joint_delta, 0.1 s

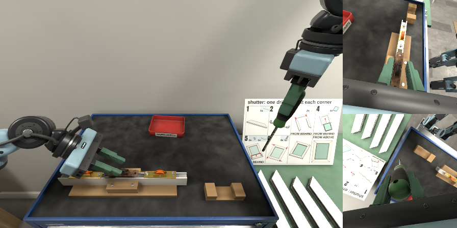R joints 123 51 -82 104 -70 111 -165, 409 -265 281, -1 -1 -100, -69 73 0, 33. L joints 87 66 -82 123 -65 50 -48, 370 148 102, 0 -76 -65, -100 1 -2, 26. Torso joints 502. Base. Head 0 38. Camera 121 0 480, 79 0 -61, 0 -100 0

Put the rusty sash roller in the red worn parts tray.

R501500501500501501500468 L490496487498488484493500 B500500500
